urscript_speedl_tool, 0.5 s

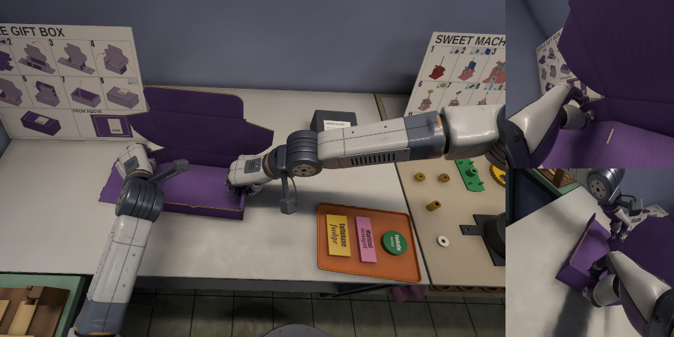R -10 589 271, -7 100 4, -99 -8 12, 5, tips 15 32 123, 22 52 121, 6 52 121, -10 45 56, -22 41 51. L -255 588 359, -1 88 47, 58 38 -71, 0, tips 15 -51 121, 23 -61 124, 6 -66 124, -10 -43 56, -22 -42 51. Camera 631, 2 87 50, 100 -3 0

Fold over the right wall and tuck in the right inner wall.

speedl(in_tool([0.001, -0.001, 0.001, 0.14, 0.00, -0.01]), a=5) # right
rq_move(255) # right
set_thumb([0.000, 0.000, 0.000]) # right
set_index([0.000, 0.000, 0.000]) # right
set_middle([0.000, 0.000, 0.000]) # right
set_ring([0.000, 0.000, 0.000]) # right
set_little([0.000, 0.000, 0.000]) # right
speedl(in_tool([0.001, 0.000, 0.000, 0.00, 0.00, 0.00]), a=5) # left
rq_move(255) # left
set_thumb([0.000, 0.000, 0.000]) # left
set_index([0.000, 0.000, 0.000]) # left
set_middle([0.000, 0.000, 0.000]) # left
set_ring([0.000, 0.000, 0.000]) # left
set_little([0.000, 0.000, 0.000]) # left
